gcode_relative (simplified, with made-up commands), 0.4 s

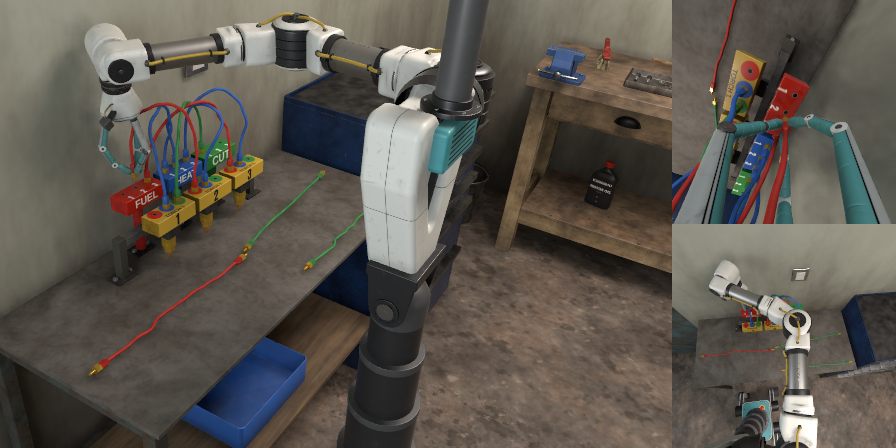R 693 -77 220, 4 -17 -98, 99 -9 5, 8, tips 0 -8 198, 10 6 199, -10 7 199. Base. Camera -289 877 929, 38 -76 -53, -87 -49 8

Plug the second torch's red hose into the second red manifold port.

G91 G1 X-0.5 Y1.8 Z-9.2 A2.0 B-1.4 C0.0 S6.2
